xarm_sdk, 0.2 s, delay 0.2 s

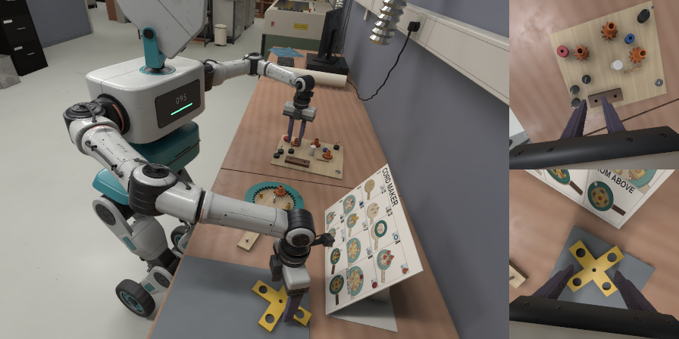R 621 -228 44, 0 0 -100, 61 -79 0, 98. L 397 440 105, 0 0 -100, 100 5 0, 35. Base. Camera 690 -639 730, -32 74 -59, 89 45 8
right.set_servo_cartesian([621.2, -228.1, 43.5, -179.9, 0.1, 37.8])
right.set_gripper_position(651)
left.set_servo_cartesian([397.2, 439.7, 104.9, 179.9, 0.1, 93.0])
left.set_gripper_position(233)
base.move(0.0, 0.0, 0.0)

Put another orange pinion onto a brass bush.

right.set_servo_cartesian([621.2, -228.0, 43.6, -179.9, 0.1, 37.8])
left.set_servo_cartesian([377.1, 538.7, 105.6, 180.2, -0.1, 91.8])
base.move(0.1, 0.1, 0.0)
